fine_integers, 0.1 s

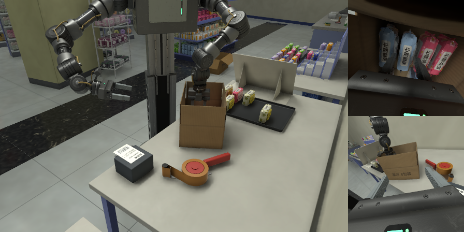R 524 -282 1047, 18 96 -21, 98 -18 0, 99. L 466 79 878, 0 0 -100, 39 92 0, 50. Base. Camera 1537 -342 1494, -84 23 -49, 26 97 0
52354,-28250,104686,-15115,-12568,-12193,9853,46608,7931,87820,6255,30781,3,4987,0,0,0

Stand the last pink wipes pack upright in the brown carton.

52348,-28265,104692,-15117,-12570,-12191,9853,46657,7949,89906,6248,30763,2,4987,-10,0,0
